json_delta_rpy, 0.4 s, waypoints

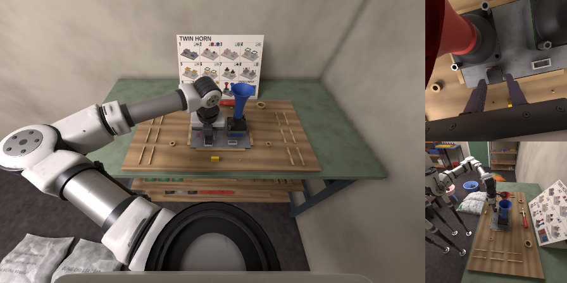R 643 15 941, 14 0 -99, -2 -100 0, 36. Base. Head 0 52. Camera 245 0 1423, 61 0 -79, 0 -100 0

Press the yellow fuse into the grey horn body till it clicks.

{"arm": {"position": {"x": -66.3, "y": -20.3, "z": -6.6}, "rotation": {"roll": 0.0, "pitch": 0.0, "yaw": 1.0}, "grip": 0.38}, "base": {"forward": -0.1, "left": 0.0, "turn_left": 0.0}}
